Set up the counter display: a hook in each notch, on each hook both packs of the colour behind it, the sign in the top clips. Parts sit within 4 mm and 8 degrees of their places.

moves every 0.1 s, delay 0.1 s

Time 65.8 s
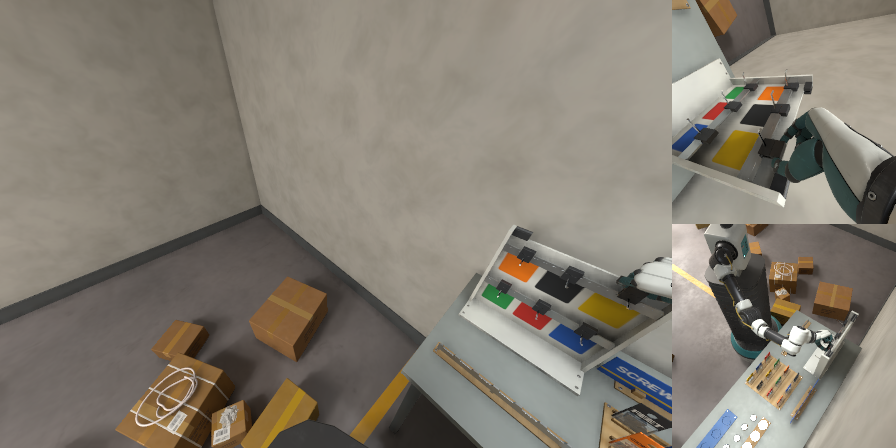C537 R668607332550573546432500573014t515527624i515568625m507545563r490542557l478542552e612592241

R498509500
R498507499
R498502499
hold
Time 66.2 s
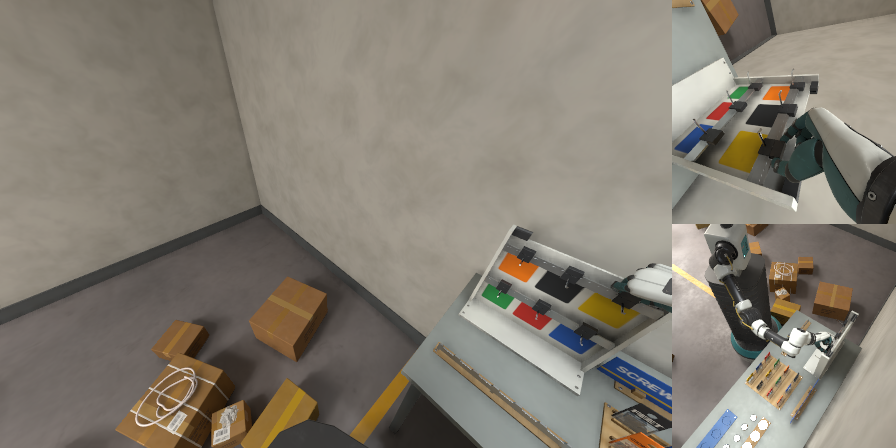C537 R668611332550573546432500573014t515527624i515568625m507545563r490542557l478542552e611593240

hold
Rt500504499i501496499
R497498499t501500500i501500500
Rt500498500i500502500
Rt500496500i500504500
Rt500497500
hold
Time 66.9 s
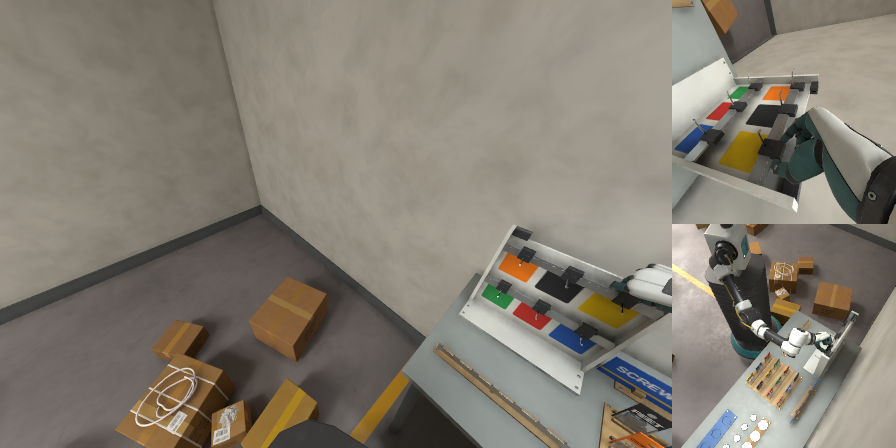C537 R668611332550573546432500573019t514523624i515571625m507545563r490542557l478542552e611594240

hold
R493492495
R488485490i500502500
R485485486t500499500i500500501m500499502r500499502l500499501
